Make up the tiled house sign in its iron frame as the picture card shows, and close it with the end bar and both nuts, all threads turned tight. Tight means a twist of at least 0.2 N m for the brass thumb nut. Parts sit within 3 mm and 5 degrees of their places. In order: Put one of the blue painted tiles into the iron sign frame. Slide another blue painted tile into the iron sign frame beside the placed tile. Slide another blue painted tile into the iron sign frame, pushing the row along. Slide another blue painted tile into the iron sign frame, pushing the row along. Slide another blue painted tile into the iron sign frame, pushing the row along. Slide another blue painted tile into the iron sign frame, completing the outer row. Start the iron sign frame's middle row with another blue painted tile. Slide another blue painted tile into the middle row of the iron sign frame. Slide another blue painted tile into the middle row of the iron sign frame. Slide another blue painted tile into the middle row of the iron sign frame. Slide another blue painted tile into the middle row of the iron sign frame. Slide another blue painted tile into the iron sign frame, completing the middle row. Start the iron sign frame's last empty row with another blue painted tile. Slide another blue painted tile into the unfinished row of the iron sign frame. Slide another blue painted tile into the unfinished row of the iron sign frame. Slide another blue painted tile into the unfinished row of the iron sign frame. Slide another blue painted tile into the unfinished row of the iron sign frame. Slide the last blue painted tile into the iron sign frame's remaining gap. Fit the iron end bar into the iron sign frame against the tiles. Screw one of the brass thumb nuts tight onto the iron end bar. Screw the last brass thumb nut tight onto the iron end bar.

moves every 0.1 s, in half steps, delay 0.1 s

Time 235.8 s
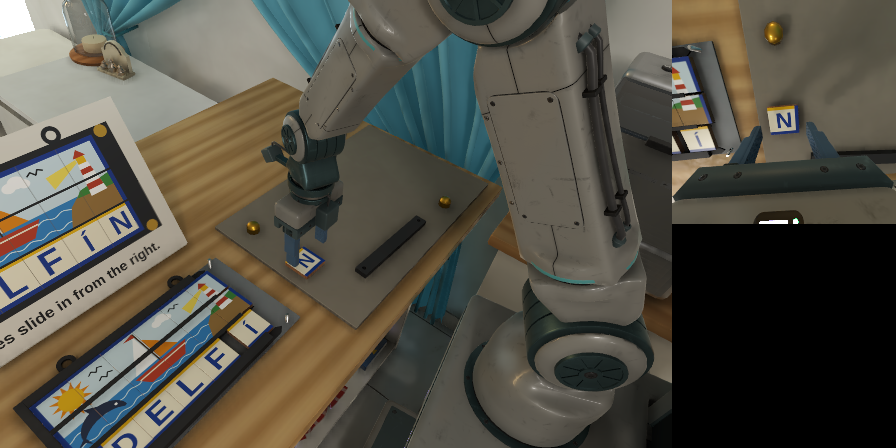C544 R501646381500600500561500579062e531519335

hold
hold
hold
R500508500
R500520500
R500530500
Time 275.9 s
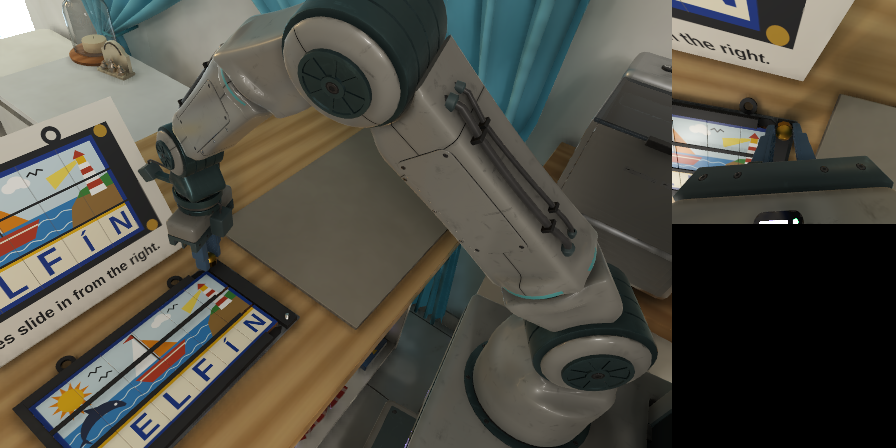C544 R460652377500600500552500585024e508536330

R500500498500618500500
R500498498500618500500
R500498498500616500500
R500498498500616502500e479522461
R500498498500618502500
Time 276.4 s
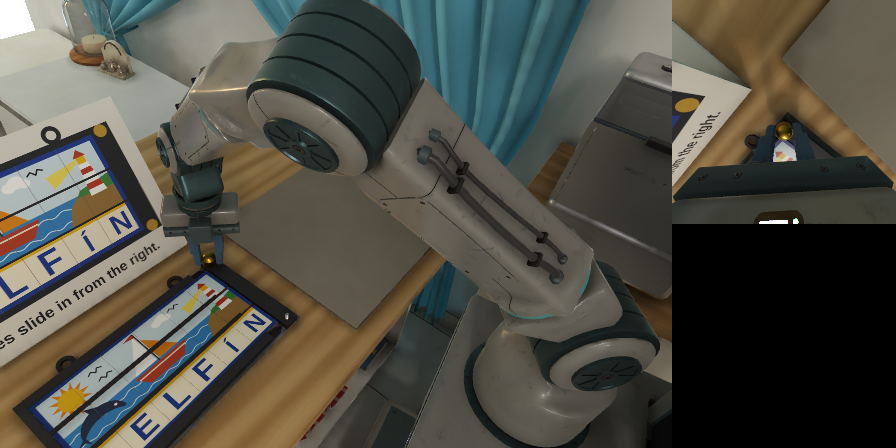C544 R460652377500600500600500507024e504539323

R500498498500618500500
R500498498500616500500
R498498498500616502500e481530463
R498498498500616502500
R498498498500614502500
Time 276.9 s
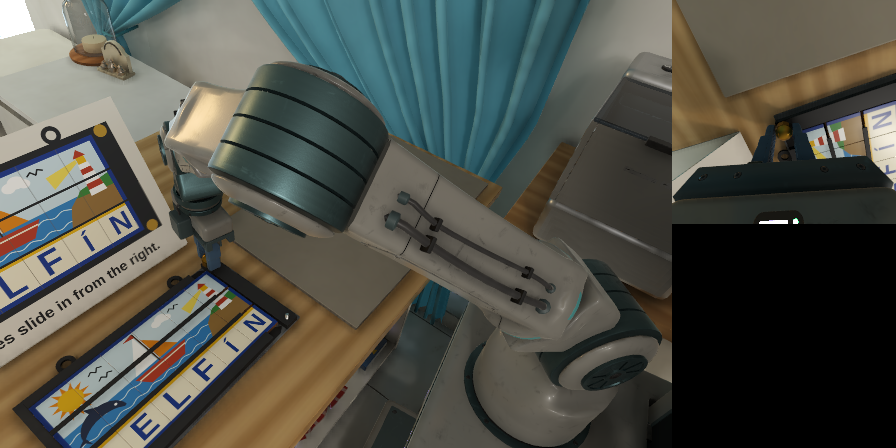C544 R460652377500600500555500416024e499546313

R498498498500598502500
R498498498500574502510
R498498498500542500500
hold
R502502502500502500500
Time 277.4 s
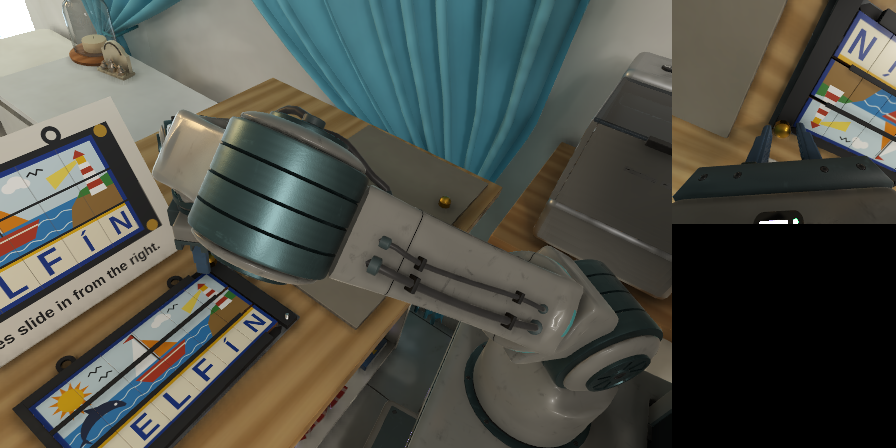C544 R460652376500600500492500400034e496552307

R502502500500496500500
R502500500500476500500
R500500502500452500500e504492508
R502500502500420500500
R500500500500396500500
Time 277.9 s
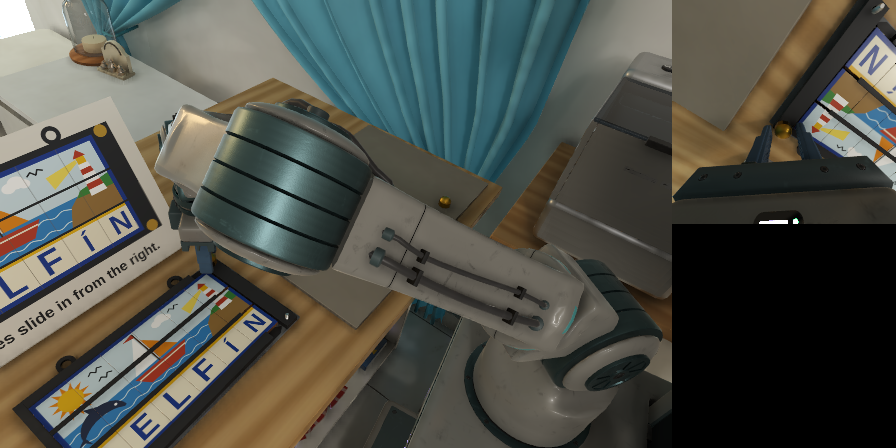C544 R460652376500600500515500401034e496551308

R500498500500384500500
R500498500500382500500
R500500500500382498500e517476531
R500500500500382500500
R500500500500382500500
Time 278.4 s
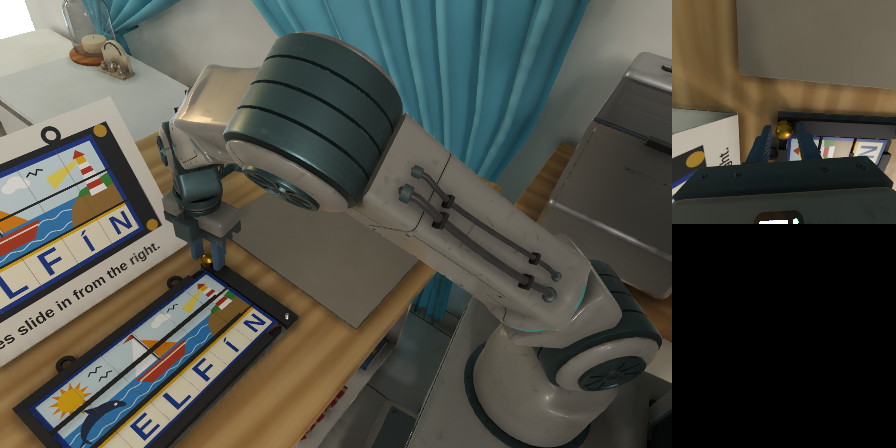C544 R460652376500600500593500464034e501543317

R502498502500382500500e517478533
R500500500500382500500
R500500500500382498500
R500500502500382500500
R500500500500382500500
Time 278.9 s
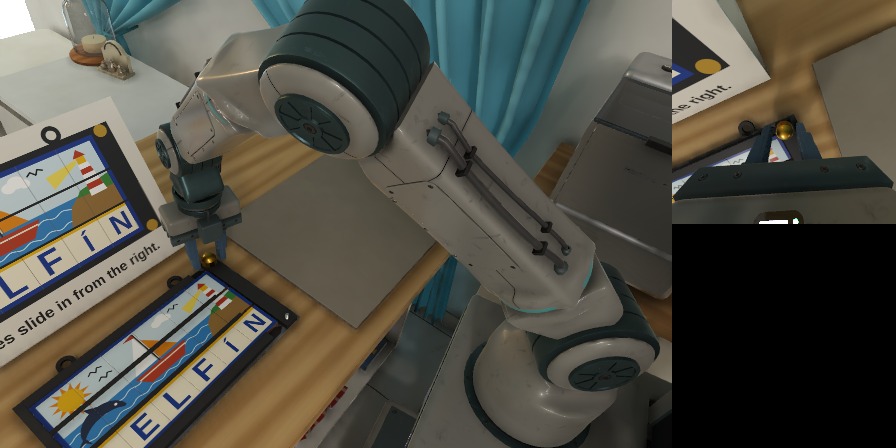C544 R460652376500600500569500572034e507537328

R500500500500382500500
R502500500500382500500
R500500500500384500500e517490531
R500500500502384500500
R500500500502382500500
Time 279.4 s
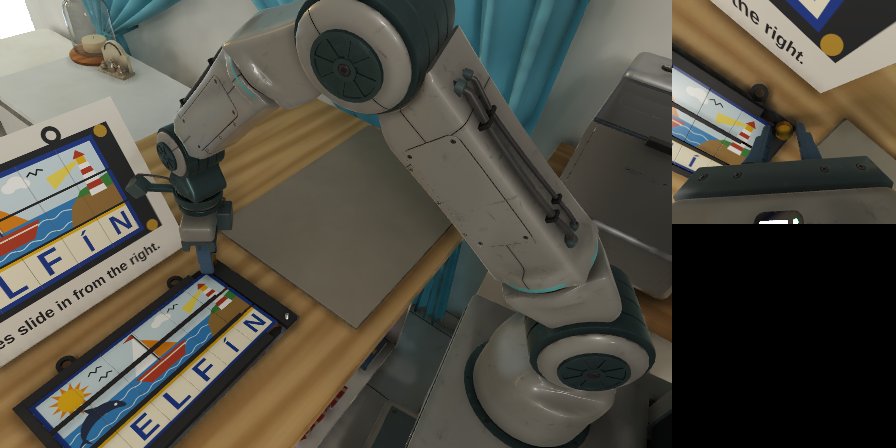C544 R460652376500600500481500598034e511534336

R502498500500382498500
R500500500500382498500
R498500500500382500500
R500500500500382500500e517496535
R502500502500382500500
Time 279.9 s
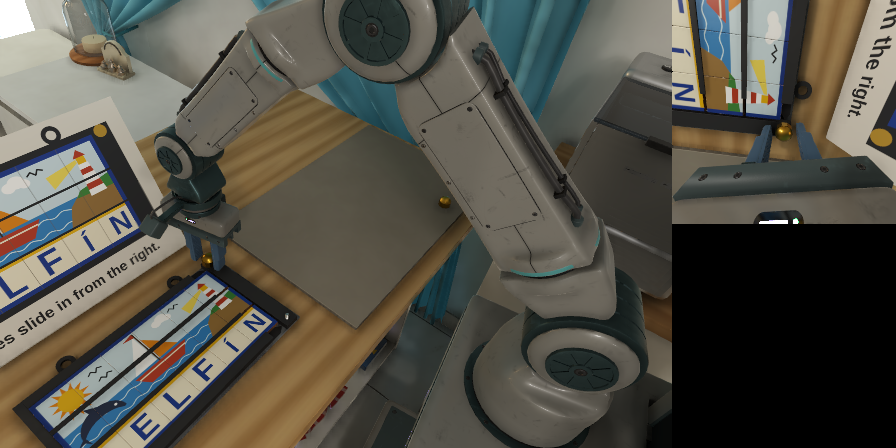C544 R460652376500600501405500530034e516532346

R500500500500382500500
R500500500500388500500
R500500500500408500500
R500500500500432500500e507502516
R500500500500464500500
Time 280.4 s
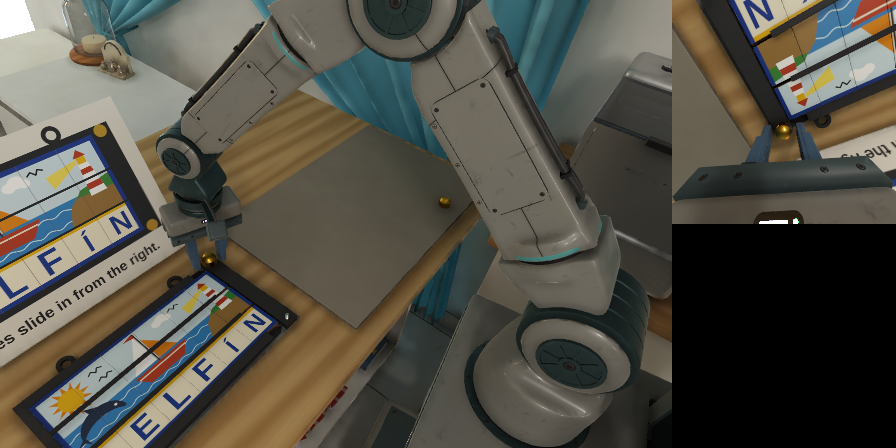C544 R460652376500600500420500440034e520532355

R500500500500488500500
hold
hold
hold
R500500500500500500481
R500500502500504500500
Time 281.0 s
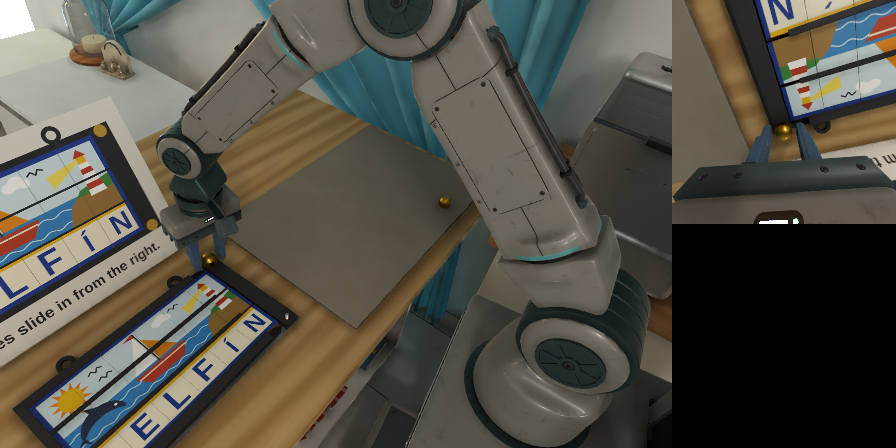C544 R460652376499600500427500432034e521532356

R500500502500524500500
R500500502500548500500
R500500500500578500500
R500500500500604500500
R500500500500616500500
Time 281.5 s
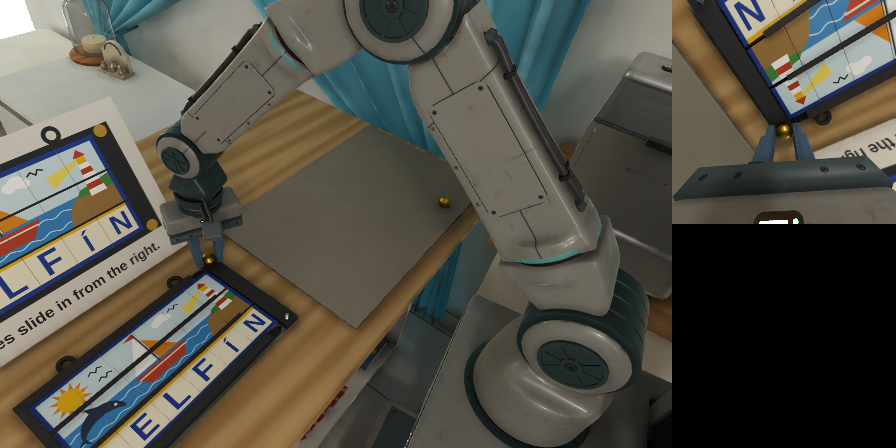C544 R460652377500600500409500459023e519532353

R498500500500616500500
R498500500500616500500
R498500500500618500500e479504457
R498500500500618500500
R498500500500616500500
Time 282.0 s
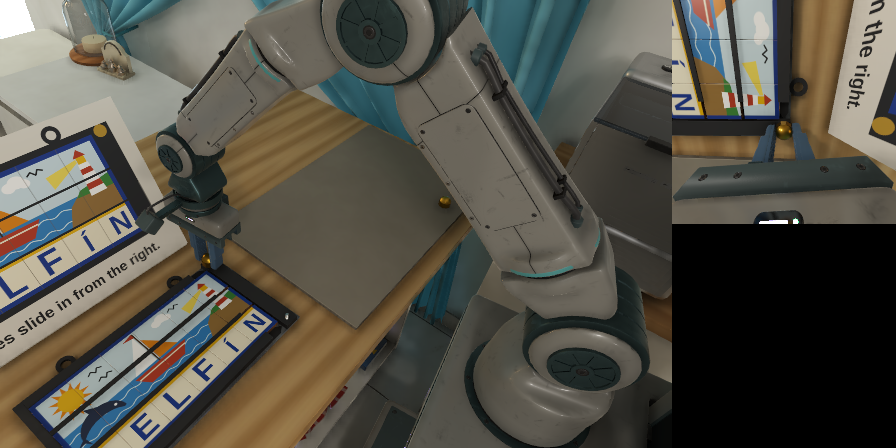C544 R460652377500600500419500559023e514533344

R498500500500616500500
R498500500502618500500
R498498502502618500500e479510457
R498498502500616502500
R498498502500616502500
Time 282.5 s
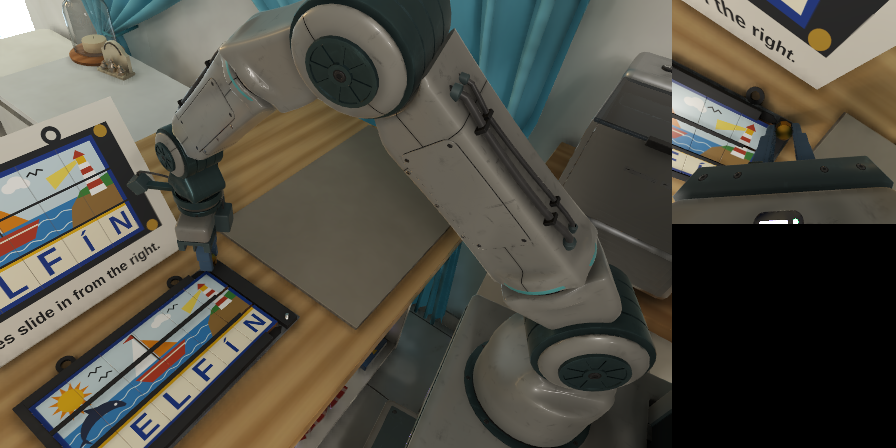C544 R460652376501600500512500599023e509535334

R498498502502618502500e479516457
R498498500502618500500
R498498500502618500500
R498498500500616500500
R498498502500616502500
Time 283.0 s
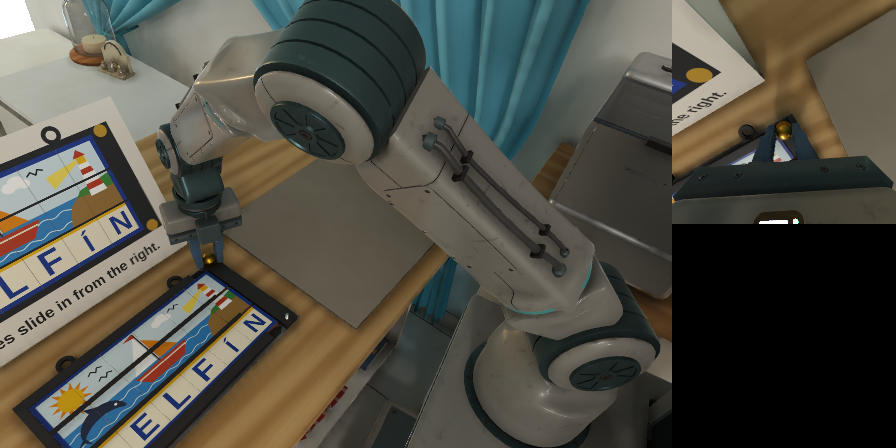C544 R460652376501600500593500538023e504539324

R498498502500618502500e479526459
R498498502502618502500
R498498500502618500500
R498498500500616500500
R498498500500616502500
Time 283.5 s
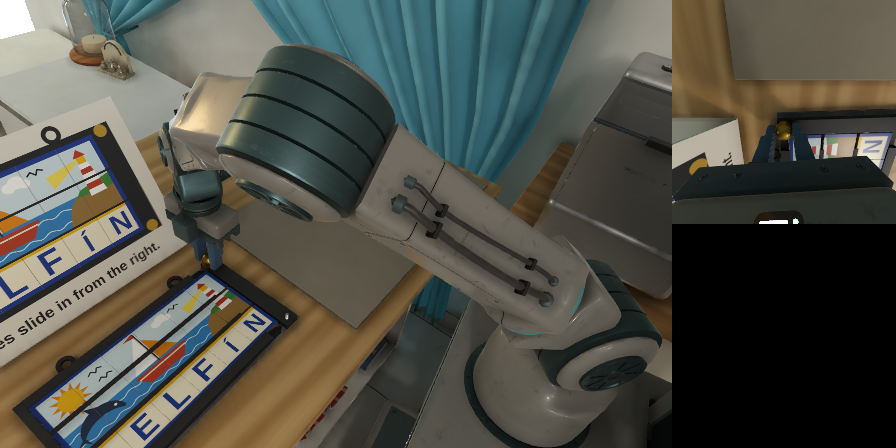C544 R460652377500600499571500429023e498547313

R498498500500614502500e483532467
R498498500500598500500
R498498500502574500511
R498498500502542500500
hold
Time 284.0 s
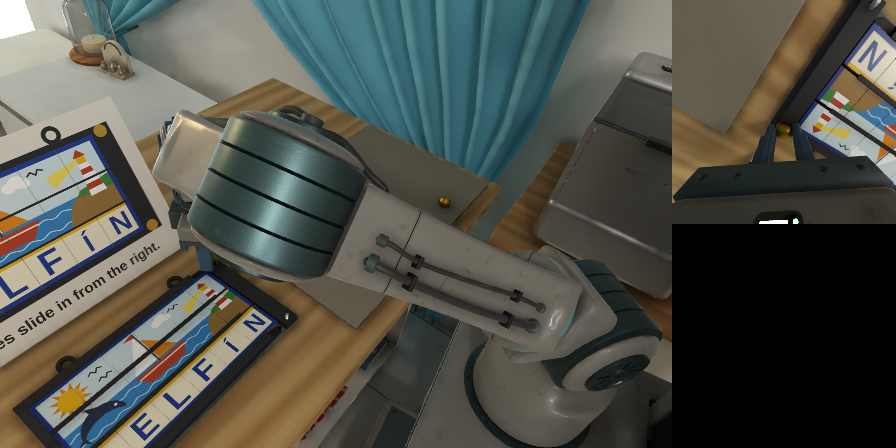C544 R460652377500600500498500400025e495552308

R502502500500502500500
R502502502500496500500
R502500500500476500500
R502500500500452500500
R502500500500420500500
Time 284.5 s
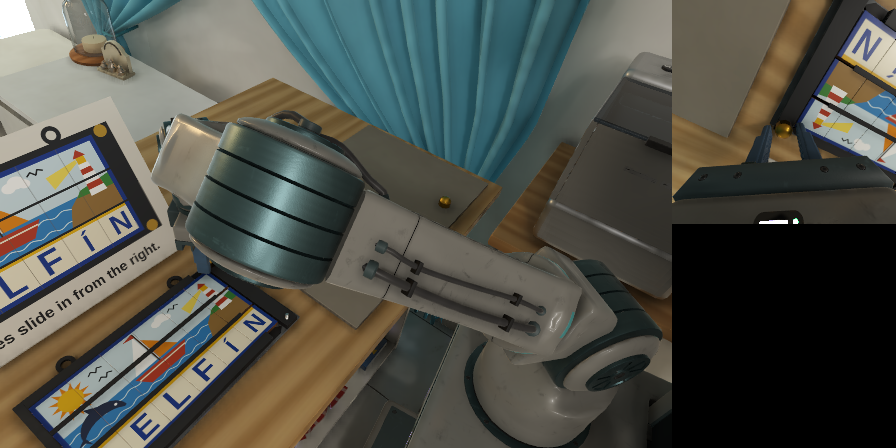C544 R460652377500600500498500400034e496552307

R500500502500396500500e513474526
R500500502500384498500
R500500500500382498500
R500498500500382500500
R500498500500382500500e519474533
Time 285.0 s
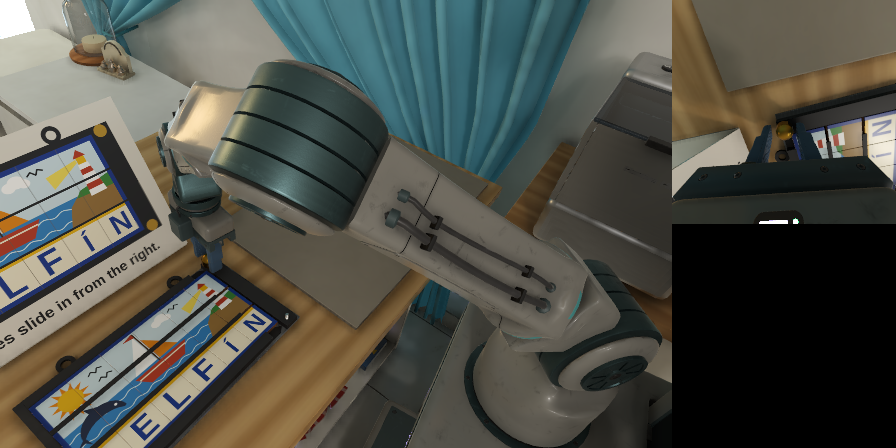C544 R460652377500600500577500436034e499545315

R500500500500382500500
R500500500500382498500
R502500502500382498500
R500500500500382498500
R500500500500382500500e517482533
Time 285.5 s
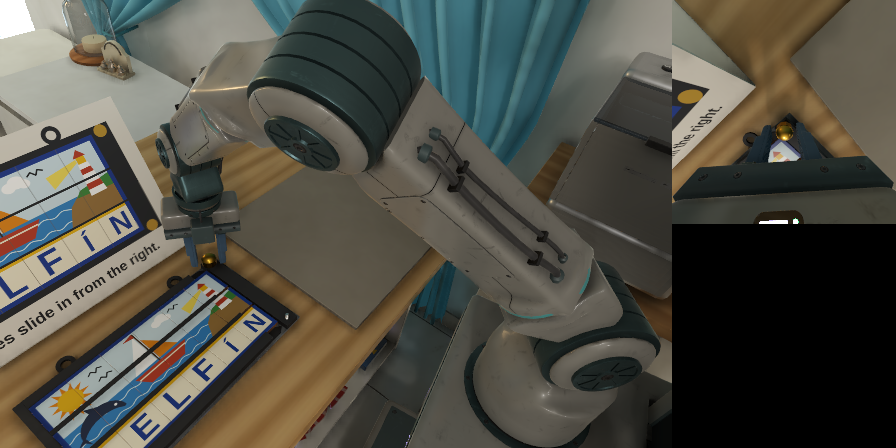C544 R460652377500600500593500537034e504539324

R500500500500384500500
R502500500500384500500
R500500500500382498500
R500498500500382498500
R500498500500382500500
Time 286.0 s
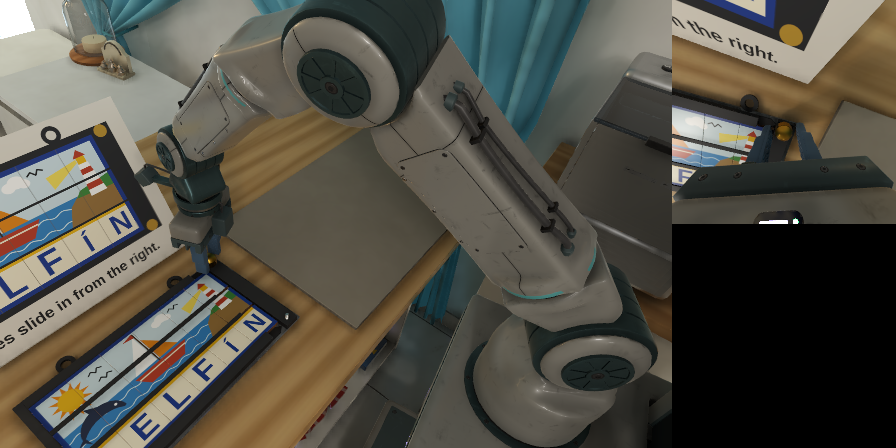C544 R460652377500600500513500599034e509535334

R502500502500382500500e519492535
R502500502500382500500
R498500498500382500500
R500500500500382500500
R500500500500382500500
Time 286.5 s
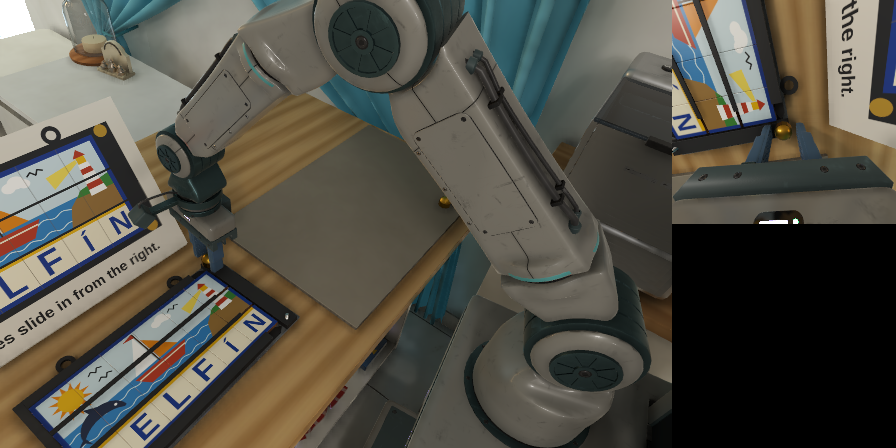C544 R460652377500600500413500549034e515532346

R500500500500384500500e515498532
R500500500500384500500
R500500500500386498500
R500500500500406500500
R500500500500432500500
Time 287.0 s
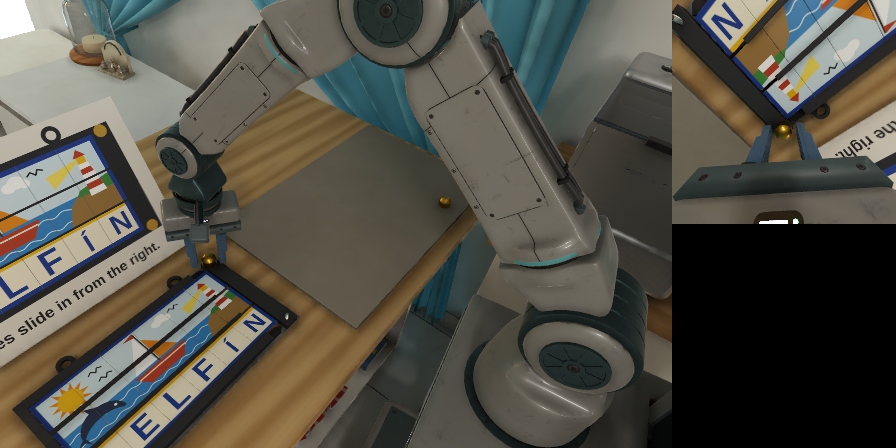C544 R460652377500600500409500458034e519532353

R500500500500464500500
R500500500500488500500
hold
hold
R500500500500500500481
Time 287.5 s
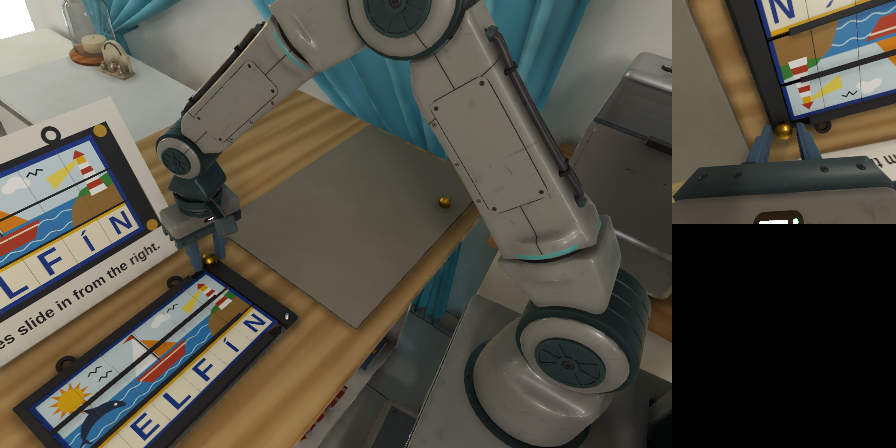C544 R460652377500600500427500432034e521533356

hold
hold
hold
R500500500500504500500
R500500500500524500500
R500500500500550500500
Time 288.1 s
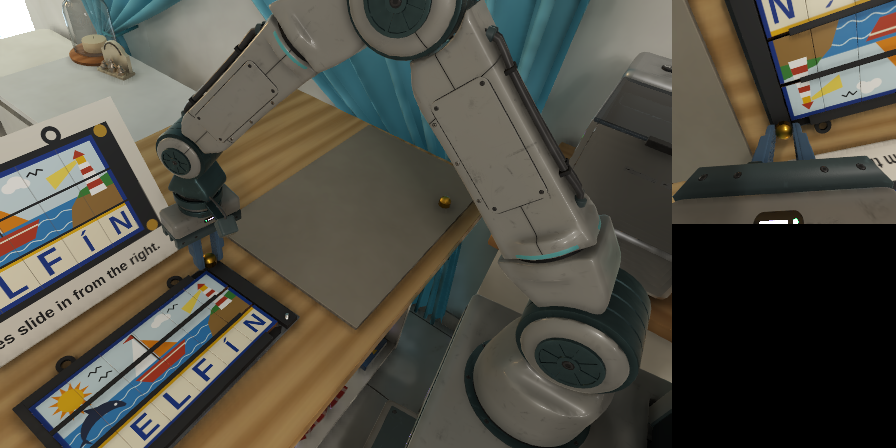C544 R460652377500600500427500432024e520533356

R500500498500580500500
R500500498500602500500e483498461
R500500498500614500500
R500500498500616502500
R500500498500618502500
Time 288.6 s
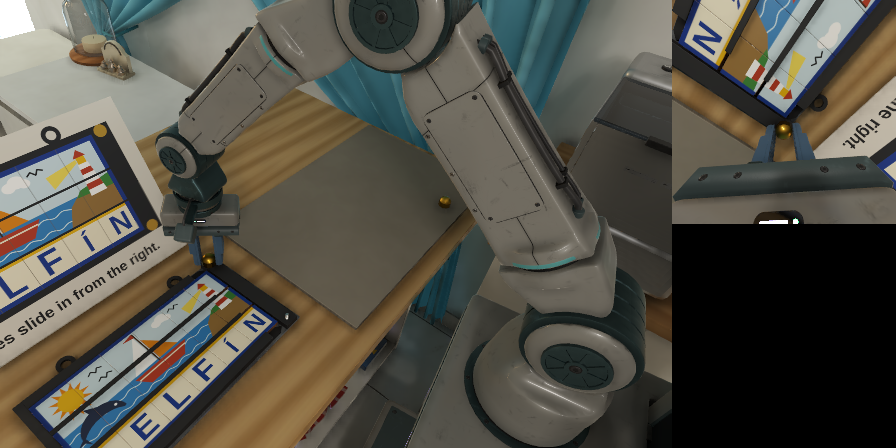C544 R460652377500600500400500499024e517532349

R500500500500618500500
R498500500500616500500e477506457
R498500500500616500500
R498500500500618500500
R498500500500618500500
